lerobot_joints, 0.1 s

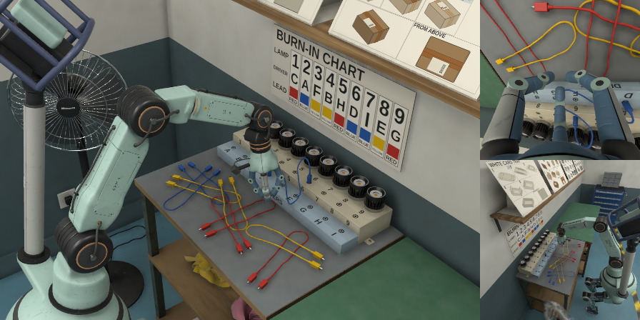R joints 4 14 89 -12 62 -49, 503 -83 119, 4 -20 -98, 63 76 -13, 21, tips 0 -18 147, 16 9 147, -16 9 147. Torso joints 119. Base. Camera -354 -1086 1161, 49 65 -57, 80 -60 0
{"j1.pos": 4.0, "j2.pos": 14.5, "j3.pos": 89.3, "j4.pos": -12.0, "j5.pos": 61.7, "j6.pos": -49.3, "grip.pos": 15, "thumb_x.pos": 0.0, "thumb_y.pos": -18.4, "thumb_z.pos": 147.1, "index_x.pos": 16.1, "index_y.pos": 9.3, "index_z.pos": 146.9, "middle_x.pos": -15.9, "middle_y.pos": 9.3, "middle_z.pos": 146.7, "t1.pos": 118.7, "forward.pos": 0.0, "left.pos": 0.0, "turn_left.pos": 0.0}

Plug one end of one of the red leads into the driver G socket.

{"j1.pos": 0.9, "j2.pos": 14.1, "j3.pos": 93.2, "j4.pos": -19.7, "j5.pos": 64.3, "j6.pos": -47.8, "grip.pos": 15, "thumb_x.pos": 0.0, "thumb_y.pos": -19.1, "thumb_z.pos": 146.8, "index_x.pos": 16.2, "index_y.pos": 9.9, "index_z.pos": 146.3, "middle_x.pos": -15.8, "middle_y.pos": 9.3, "middle_z.pos": 146.6, "t1.pos": 118.7, "forward.pos": 0.1, "left.pos": 0.0, "turn_left.pos": 0.0}
